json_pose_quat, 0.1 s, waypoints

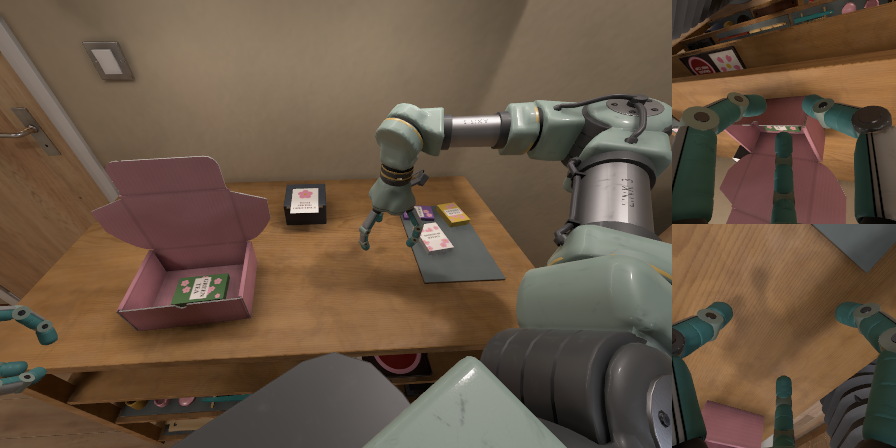R 395 -377 108, 0 0 -100, -89 45 0, 99, tips 0 -58 147, 50 29 147, -49 28 147. L 442 228 150, 3 -42 -91, 28 87 -40, 38, tips 0 27 147, 23 -13 146, -23 -14 147. Base. Head -33 42. Camera 95 -46 530, 62 -41 -67, -55 -84 0
{"right": {"position": [0.395, -0.377, 0.108], "rotation": [0.002, -0.526, 0.851, 0.002], "gripper": 0.099, "thumb": [0.000, -0.058, 0.147], "index": [0.050, 0.029, 0.147], "middle": [-0.049, 0.028, 0.147]}, "left": {"position": [0.442, 0.228, 0.150], "rotation": [0.045, 0.133, 0.967, -0.212], "gripper": 0.038, "thumb": [0.000, 0.027, 0.147], "index": [0.023, -0.013, 0.146], "middle": [-0.023, -0.014, 0.147]}, "base": [0.000, 0.000, 0.000], "head": [-0.577, 0.733]}

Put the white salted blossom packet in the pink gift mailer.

{"right": {"position": [0.385, -0.430, 0.108], "rotation": [0.002, -0.673, 0.740, 0.002], "thumb": [0.000, -0.057, 0.147], "middle": [-0.050, 0.028, 0.147]}, "left": {"position": [0.442, 0.228, 0.151], "rotation": [0.046, 0.133, 0.967, -0.211], "index": [0.024, -0.014, 0.147]}, "base": [0.000, -0.001, 0.001], "head": [-0.560, 0.733]}
